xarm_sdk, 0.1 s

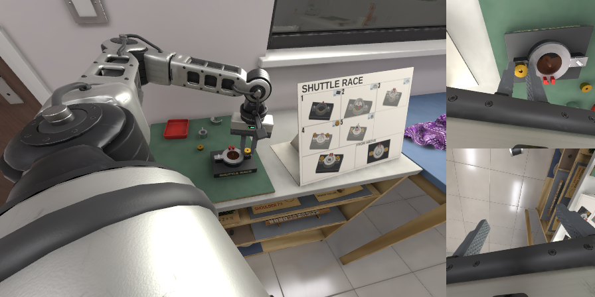R 317 -125 372, 0 0 -100, 0 100 0, 110. L 369 332 73, 0 0 -100, -72 69 0, 19. Base. Head 55 45. Camera 87 67 451, 41 58 -70, 82 -57 0
right.set_servo_cartesian([317.4, -125.2, 371.8, 179.9, 0.0, -180.0])
right.set_gripper_position(850)
left.set_servo_cartesian([368.9, 331.8, 72.9, 179.9, 0.0, -133.7])
left.set_gripper_position(150)
base.move(0.0, 0.0, 0.0)
head.move(54.9, 44.6)

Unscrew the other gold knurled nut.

right.set_servo_cartesian([317.6, -125.3, 371.9, 179.9, 0.0, -180.0])
left.set_servo_cartesian([369.0, 331.5, 72.7, 179.9, 0.0, -105.7])
left.set_gripper_position(3)
base.move(-0.1, -0.1, 0.0)
